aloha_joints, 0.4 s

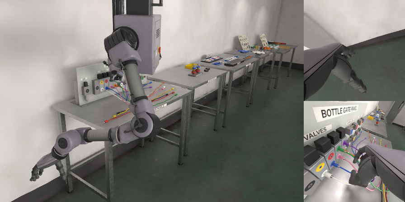R joints -24 59 99 17 -79 141, 341 -669 182, 35 -10 -93, -43 -90 -6, 11, tips 15 28 108, 22 64 110, 5 44 74, -11 40 66, -27 37 60. L joints -33 29 112 15 -41 16, 311 392 64, 0 0 -100, -100 0 0, 96, tips 15 12 123, 26 -105 124, 5 -106 125, -16 -106 122, -40 -102 103. Torso joints 643. Base. Camera -229 1215 764, 12 -93 -36, -99 -14 2
[-0.578, 0.504, 1.956, 0.255, -0.707, 0.284, 1.00, 0.015, 0.012, 0.123, 0.026, -0.105, 0.124, 0.005, -0.106, 0.125, -0.016, -0.106, 0.122, -0.040, -0.102, 0.103, -0.411, 1.038, 1.732, 0.304, -1.387, 2.469, 0.11, 0.015, 0.028, 0.108, 0.022, 0.064, 0.110, 0.005, 0.044, 0.074, -0.011, 0.040, 0.066, -0.027, 0.037, 0.060, 0.643, 0.000, 0.000, 0.000]

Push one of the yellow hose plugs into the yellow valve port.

[-0.579, 0.503, 1.957, 0.253, -0.707, 0.284, 1.00, 0.015, 0.012, 0.123, 0.026, -0.105, 0.124, 0.005, -0.106, 0.125, -0.016, -0.106, 0.122, -0.040, -0.102, 0.103, -0.718, 1.171, 1.911, 0.238, -1.113, 2.441, 0.12, 0.015, 0.027, 0.109, 0.022, 0.064, 0.109, 0.005, 0.043, 0.074, -0.012, 0.040, 0.066, -0.027, 0.037, 0.060, 0.643, 0.000, 0.000, 0.000]
